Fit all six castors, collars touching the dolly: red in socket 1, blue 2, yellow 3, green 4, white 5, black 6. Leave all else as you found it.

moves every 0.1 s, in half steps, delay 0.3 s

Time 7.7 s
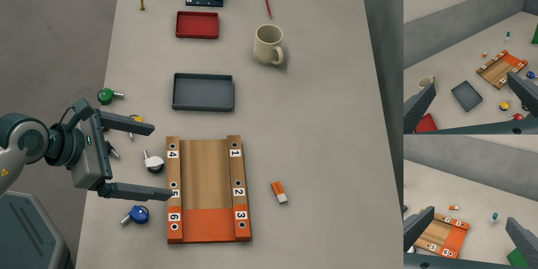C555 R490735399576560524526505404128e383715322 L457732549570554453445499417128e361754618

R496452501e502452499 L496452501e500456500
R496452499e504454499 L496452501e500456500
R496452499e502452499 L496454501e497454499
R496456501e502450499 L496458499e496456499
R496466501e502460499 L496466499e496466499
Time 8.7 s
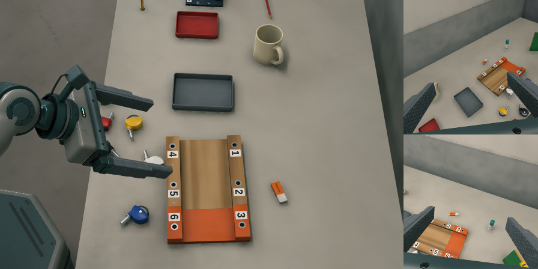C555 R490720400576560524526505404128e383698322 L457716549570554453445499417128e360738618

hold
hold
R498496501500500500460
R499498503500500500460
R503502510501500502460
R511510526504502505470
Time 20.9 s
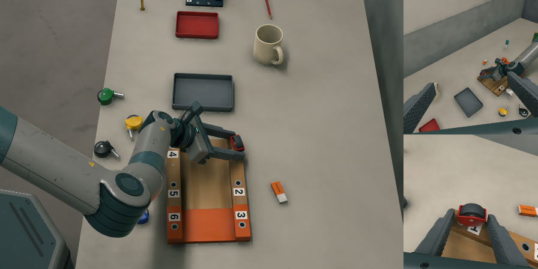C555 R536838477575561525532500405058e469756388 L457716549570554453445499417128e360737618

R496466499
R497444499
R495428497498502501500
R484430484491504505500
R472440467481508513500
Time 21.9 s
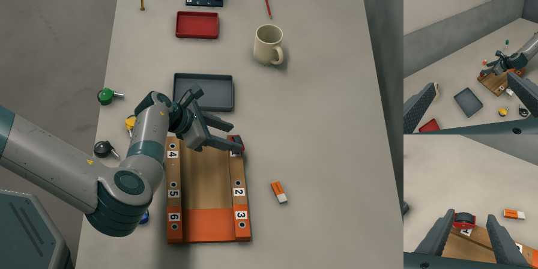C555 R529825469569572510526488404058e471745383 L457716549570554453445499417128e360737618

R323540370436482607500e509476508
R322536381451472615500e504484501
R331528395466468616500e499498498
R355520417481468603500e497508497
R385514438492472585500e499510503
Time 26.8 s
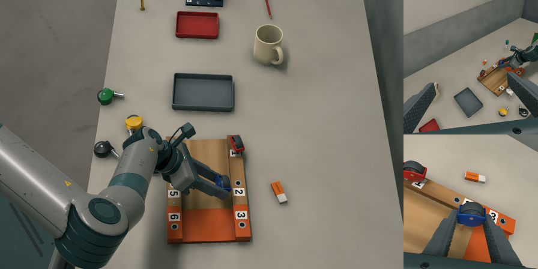C555 R529830443573566514529489405046e461740363 L457716549570554453445499417128e360737618

R517498513513488489500
hold
R501498502
hold
hold
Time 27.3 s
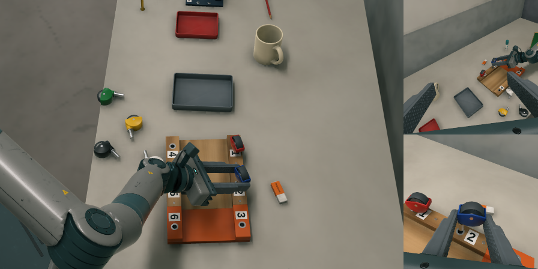C555 R538829448579551534539500408046e458743362 L457716549570554453445499417128e360737618

hold
R496502501
R496506501
R496510501
R496510501
R496512499
R496512499
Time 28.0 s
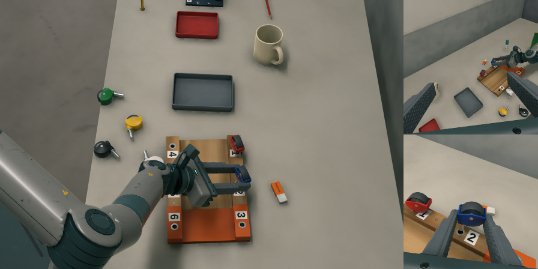C555 R538830448579550534539500408046e458744362 L457716549570554453445499417128e360737618

R497512499
R498512501
R498512501
R496512501
R496512501
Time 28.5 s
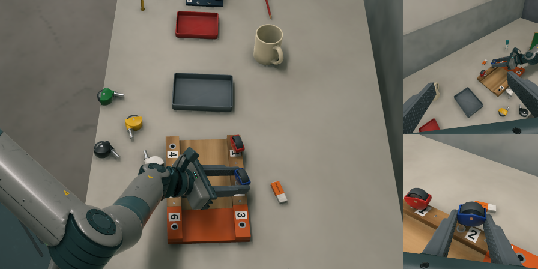C555 R538833448579550534539500408046e459746363 L457716549570554453445499417128e360737618

R498512501
R498512501
R496512501
R496512501
R496512501
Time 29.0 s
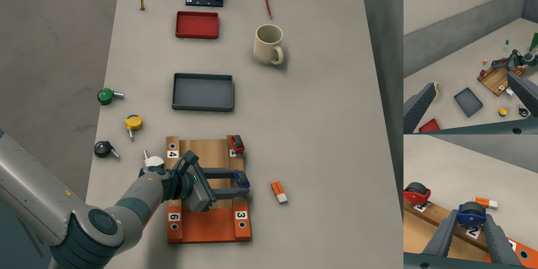C555 R538836448579550534539500408046e459748364 L457716549570554453445499417128e360737618

R498512501
R498514501
R498518501
R498498501500500500500
hold
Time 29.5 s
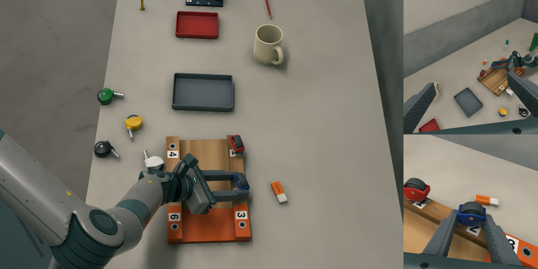C555 R538838448580550534539500408046e459750365 L456716549570554453445499417128e360737618

hold
hold
hold
hold
R498500501498500501512
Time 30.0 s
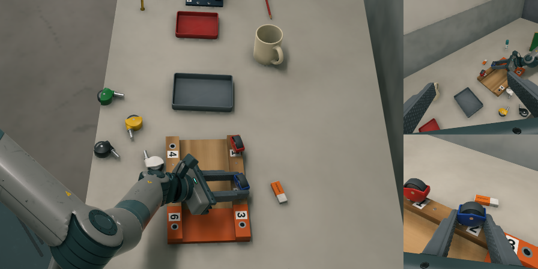C555 R538838448580549534539501408046e458750365 L457716549570554453445499417128e360737618

hold
hold
R497496499
R496494499
R496482499
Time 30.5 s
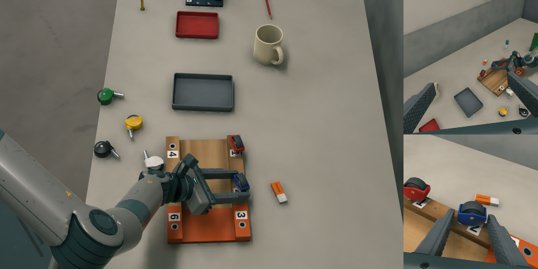C555 R538839448580550534539500408058e459750365 L457716549570554453445499417128e360737618

R496464501
R498440501500498500500
R496424506503496501500
R488424514506492504500
R476434531511484507500
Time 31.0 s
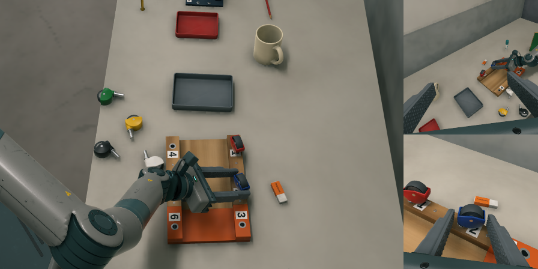C555 R537834448580550534539500408058e458747364 L457716549570554453445499417128e360737618

R459456553517468513500
R441472578525454519500
R418486598528438529500
R399496609528428535500
R380504610521418539500
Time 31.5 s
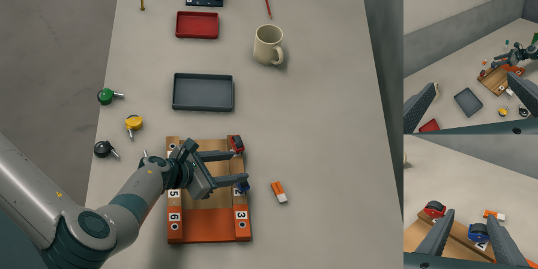C555 R531822458567551554556514418058e456739358 L457716549570554453445499417128e360737618

R369510608514414542500
R359512603503408541500e546526569
R350516595491404543500e558528593
R346522582473398538500
R345528567456396531500
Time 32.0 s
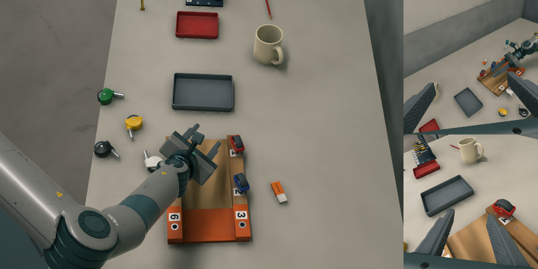C555 R510823479517553583582539458058e459741362 L457716549570554453445499417128e360737618

R357530551437398519500
R371532536424404506500
R394530524412414487500
R416530515406422470500e560442741
R441526513404432451500e539430755
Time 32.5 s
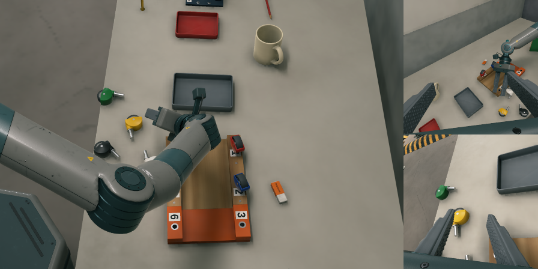C555 R477830494449574545584553507058e475743391 L457716549570554453445499417128e360737618

R464522512407442435500
R482516516415454425500
R492512520425464419500
R499508521442472426500
R502504520459480438500
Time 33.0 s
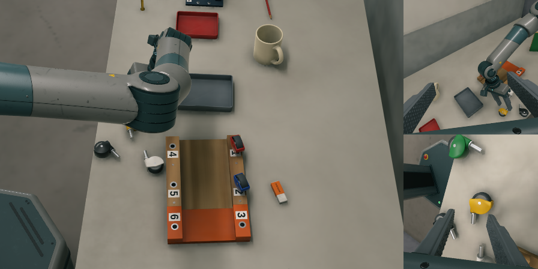C555 R467835497471592475593534516058e483731439 L457716549570554453445499417128e360737618

R503500516475486456500
R503500510487492473500
hold
hold
R497498499499500498500
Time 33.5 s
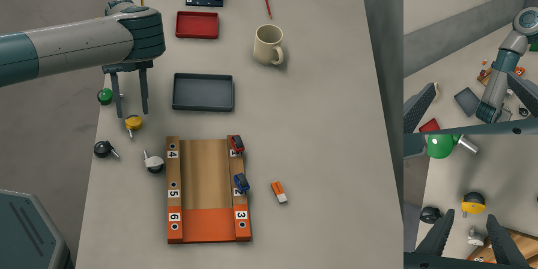C555 R467836501512584447597502524058e475729471 L456716549570554453445499417128e360737618

hold
hold
hold
hold
hold
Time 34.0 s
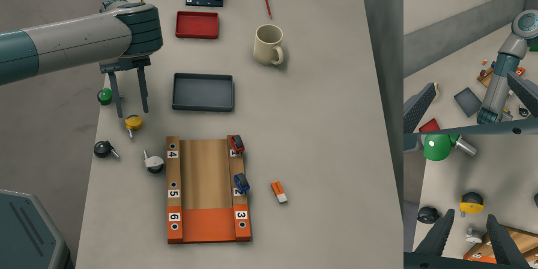C555 R467836501514583446597500525058e475729472 L456716549570554453445499417128e360737618

R501500496
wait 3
R498510494
R499522490
R501538485
R503544482
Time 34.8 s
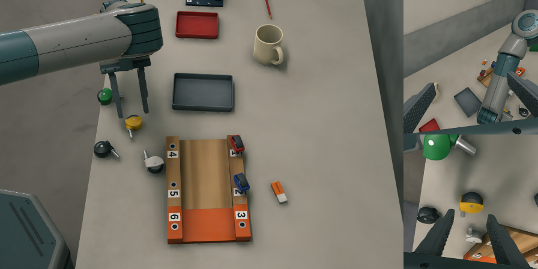C555 R467837501514583446597500525058e475729472 L456716549570554453445499417128e360737618

R503542484500498500500
R503532489e496534495
R499520492
hold
hold
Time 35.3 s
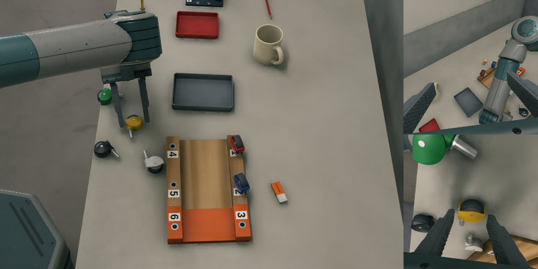C555 R468845498514583446597500525058e474735471 L456716549570554453445499417128e360737618

R497498499500500500460
R497498499500500500460
R497498499500500500460
R499498498500500500490
R499498498500500500490
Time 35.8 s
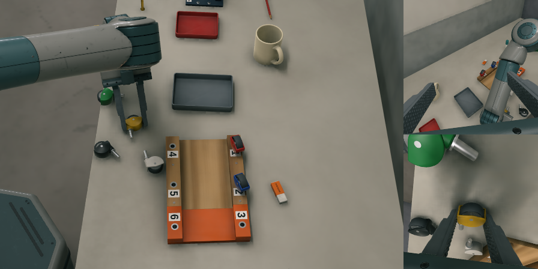C555 R468846498514583446597500525046e474736470 L456716549570554453445499417128e360737618

R499498498500500500490
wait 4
R497482499
R497466499
R499444498501502497500
R504432492501504496500
R515438482503512489500
R531454467505522477500
R554474445512538460500
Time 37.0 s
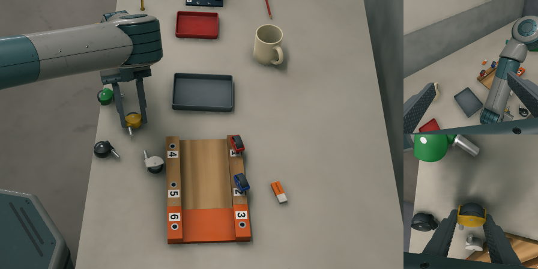C555 R468841498515583446597499525046e476731469 L456716549570554453445499417128e360737618

R575484421518552446500e530496417
R592490401525564433500e534502390
R604490386530572425500e531506381
R610490380535576419500
R612488377540578416500
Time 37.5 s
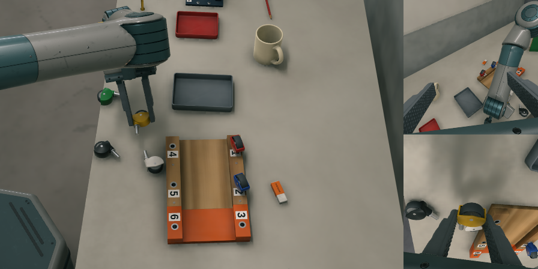C555 R479833486524582448595470496046e481726455 L456716549570554453445499417128e360737618

R609490376544576416500e511524358
R608488374547576417500e502534350
R608488372551574418500e493532351
R609488370555572417500e486524359
R605488369558568418500e479518366
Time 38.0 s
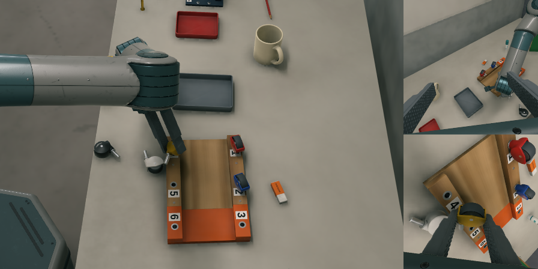C555 R500832463541577451554436445046e484729426 L457716549570554453445499417128e360737618

R603488370560566419500e473518372
R596488376561562423500e469520384
R589490385561556428500e467520397
R573492402552544439500e470520419
R556494425541532453500e477514442
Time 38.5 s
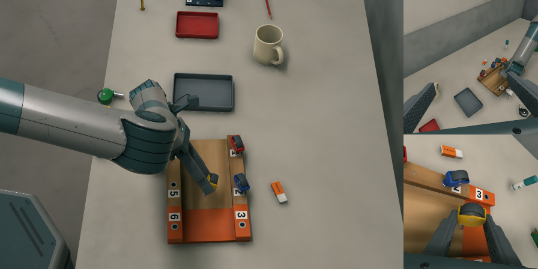C555 R522830436559566454481456412046e480733398 L457716549570554453445499417128e360737618

R535496451528520470500
R519498475515512482500
R507498489508506491500
hold
hold
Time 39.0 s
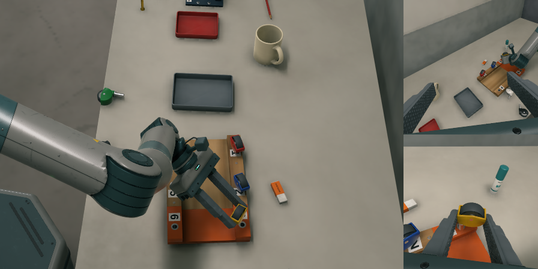C555 R535829418569557456448497415046e474735385 L457716549570554453445499417128e360737618

hold
hold
hold
R497496503
R495494504
hold
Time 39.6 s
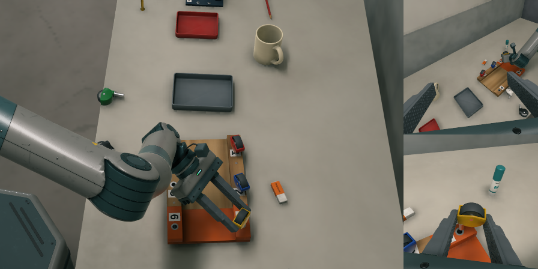C555 R536829418570556455446500416046e474736385 L457716549570554453445499417128e360737618

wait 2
R498498501
R499502503
R499506503
R499510503
R498510501
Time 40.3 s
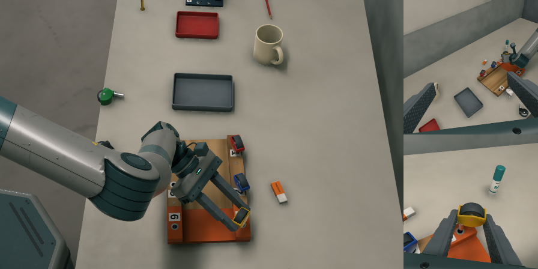C555 R535829418570556455446500416046e474736385 L457716549570554453445499417128e360737618

R498512501
R496512501
R496512501
R497512499
R498512501
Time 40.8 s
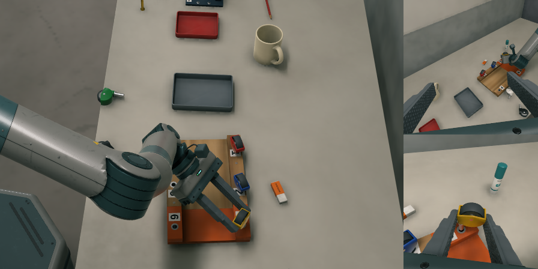C555 R536832418570556456446500416046e475737386 L457716549570554453445499417128e360737618

R498512501
R498510501
R498512501
R498512501
R498512501
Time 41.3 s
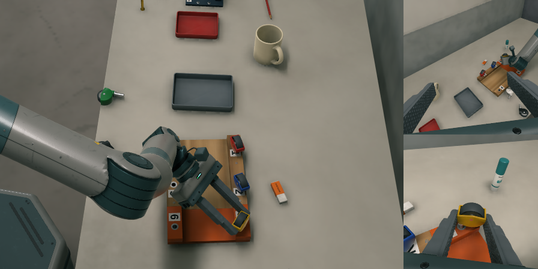C555 R536835418570556455446500416046e475739387 L457716549570554453445499417128e360737618

R498512501
R498510501
R496512501
R496512501
R496516499
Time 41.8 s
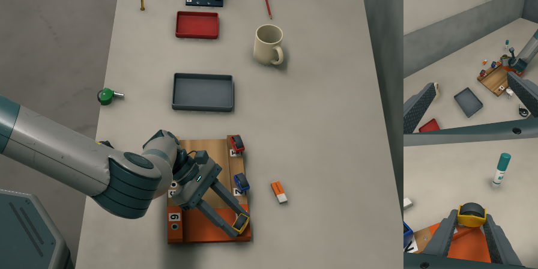C555 R536838418570556455446500416046e475741389 L457716549570554453445499417128e360737618

R498498501
hold
hold
hold
hold
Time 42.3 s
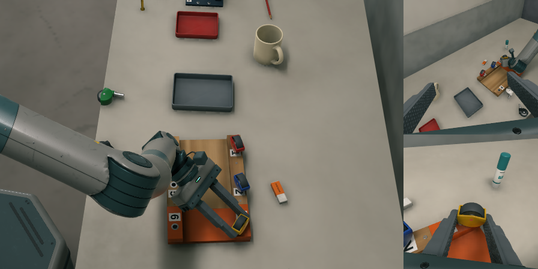C555 R536838418570555455446501416046e475742389 L456716549570554453445499417128e360737618

hold
R496498501500500500512
hold
hold
hold
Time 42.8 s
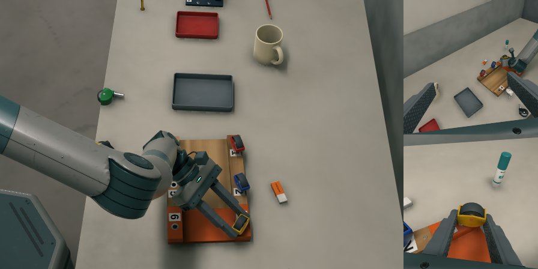C555 R536838418570556455446500416046e475741389 L457716549570554453445499417128e360737618

R497494499
R497480499
R497464499
R496440501501498502500
R496424506499498503500
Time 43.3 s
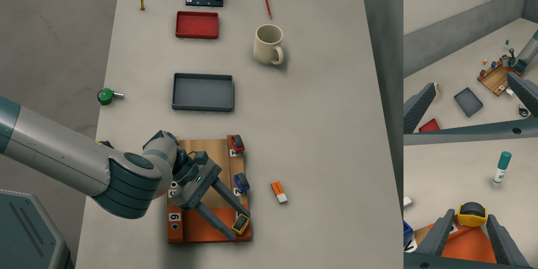C555 R536837418570556455446500416058e475741388 L457716549570554453445499417128e360737618

R488424521494492506500
R477440539485484513500e508468506
R462460571476470523500e518476536
R447478601464456533500e528476560
R428492629452442541500e535486594
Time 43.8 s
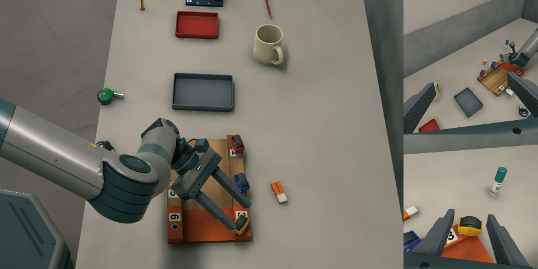C555 R534825421570557457450496414058e474735384 L457716549570554453445499417128e360737618

R415502645443432546500e537488614
R403508654440424547500e535488634
R395514654435420546500e531488648
R389516652435416544500e524488656
R386516648432412543500e514488666
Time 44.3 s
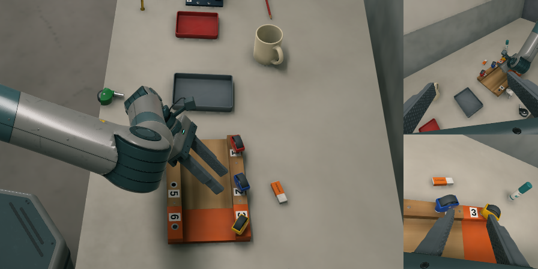C555 R521824447568564465494458410058e481731401 L457716549570554453445499417128e360737618

R381516646429410542500e504486669
R376518641429406540500e491484680
R372518636426404537500
R370518631425400535500
R366520624422398532500e455514664
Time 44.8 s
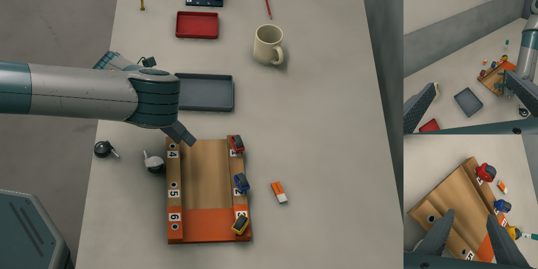C555 R498828478566571475558431456058e484728435 L457716549570554453445499417128e360737618

R366520617421396530500e443514660
R365520609420396526500e430512660
R368518604420396524500
R372518592422400519500
R381518581425408516500e412514625
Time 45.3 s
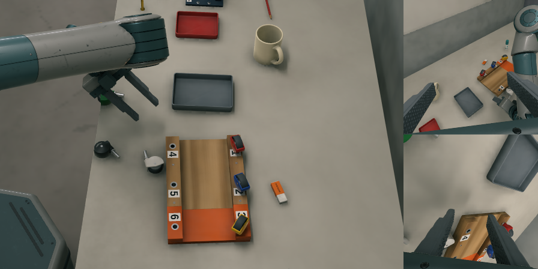C555 R469832507564574483570452553058e475729471 L457716549570554453445499417128e360737618

R401514564437422512500e430526588
R424512546451440510500
R452506528468460506500
R473504515482476504500
R487502504
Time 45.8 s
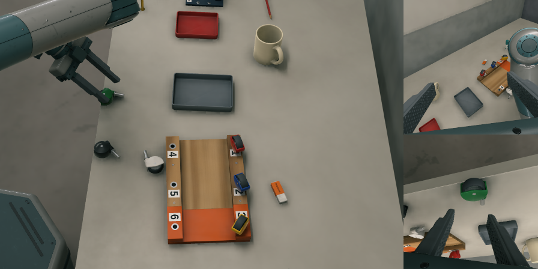C555 R449836522566574485530492595058e459731496 L456716550570554453445499417128e360737618

hold
hold
R499498498
hold
hold
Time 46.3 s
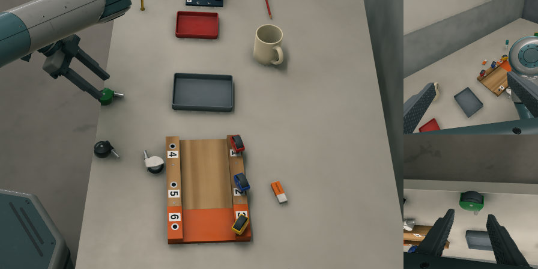C555 R445836524566574487520500598058e456732500 L456716549570554453445499417128e360737618

hold
hold
R503500495
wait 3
R499498496
hold
hold
R503510495
R506522494
R511536494
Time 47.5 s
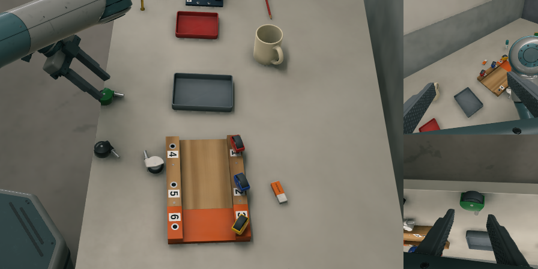C555 R445836524566574487520500598058e456732499 L456716549570554453445499417128e360737618

R513542494e506544481
R513540496e509548476
R509532495e510546474
R507518496e507528483
Re505514490
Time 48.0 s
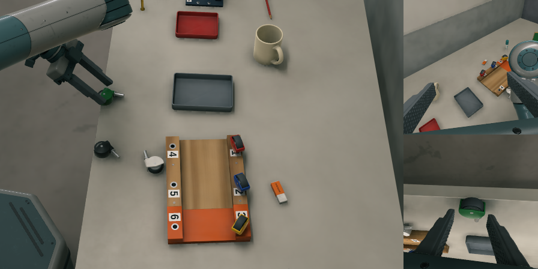C555 R447843523566574486520500598058e457738497 L456716550570554453445499417128e360737618

hold
R497500499500498500460
R497500499500498500460
R499500498500500500460
R499498498500500500490
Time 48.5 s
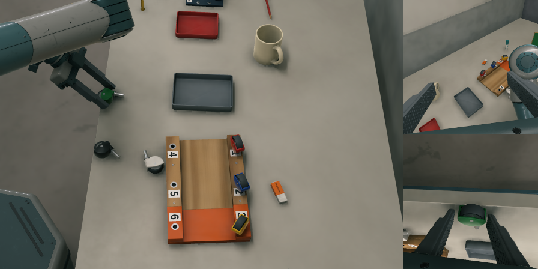C555 R448846523566574487520500598053e458742495 L456716549570554453445499417128e360737618

R499498498500500500490
R499498498500500500490
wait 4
R499484498
R499466496
R499446496503500501500
R500434494504502505500
